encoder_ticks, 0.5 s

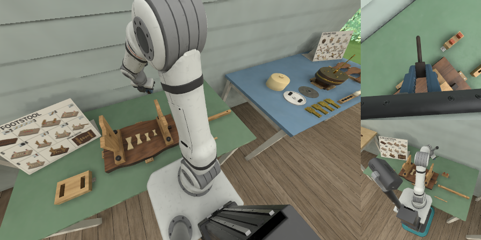R joints -11 16 114 -32 37 73, 581 23 291, 34 -27 -90, -62 -79 0, 17. Torso joints 535. Base. Camera -11 116 777, 52 -27 -81, -46 -89 0
1928,2225,3348,1678,2471,2873,17,535,0,0,2048

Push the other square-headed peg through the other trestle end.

1730,2268,3260,1691,2676,3215,0,535,0,0,2048
